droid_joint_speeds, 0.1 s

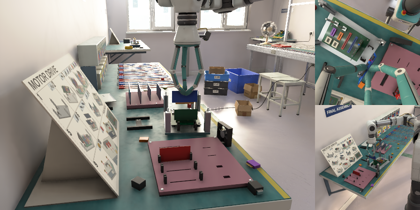R joints 75 65 -78 104 -97 89 142, 471 -293 147, 0 1 -100, 23 97 1, 1, tips 0 -9 198, 3 5 199, -4 5 198. Torso joints 421. Base. Camera 762 423 361, -25 -91 -32, -96 27 -1

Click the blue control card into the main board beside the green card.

[-0.21, 0.33, -0.04, 0.03, -0.10, -0.23, -0.19, 0.73, 0.000, 0.000, 0.000, 0.000, 0.000, 0.000, 0.000, 0.000, 0.000, 0.000, 0.000, 0.000, 0.00]
